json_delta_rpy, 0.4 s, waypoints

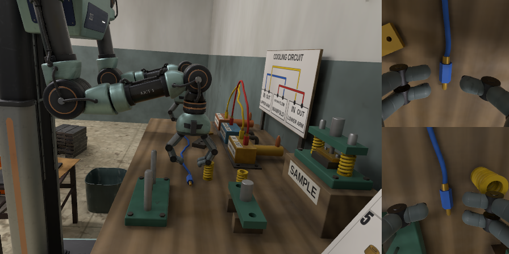R 429 -240 48, 0 0 -100, 100 -7 0, 36, tips 0 -27 129, 12 26 131, -12 26 130. L 426 235 42, 0 0 -100, -100 -1 0, 30, tips 0 24 130, 12 -23 131, -12 -23 131. Base. Camera 367 -910 339, 8 96 -26, 100 -6 7

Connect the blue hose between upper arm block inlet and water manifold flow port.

{"right": {"position": {"x": 2.6, "y": -5.8, "z": 1.8}, "rotation": {"roll": 0.0, "pitch": -0.3, "yaw": -16.9}, "grip": 0.29, "thumb": {"thumb_x": 0.0, "thumb_y": -0.6, "thumb_z": 0.1}, "index": {"index_x": 0.0, "index_y": 0.3, "index_z": -0.1}, "middle": {"middle_x": 0.0, "middle_y": 0.6, "middle_z": -0.1}}, "left": {"position": {"x": -1.4, "y": -1.0, "z": -7.6}, "thumb": {"thumb_x": 0.0, "thumb_y": -0.1, "thumb_z": 0.0}, "index": {"index_x": 0.0, "index_y": -1.0, "index_z": -0.5}, "middle": {"middle_x": 0.0, "middle_y": -0.5, "middle_z": 0.4}}}
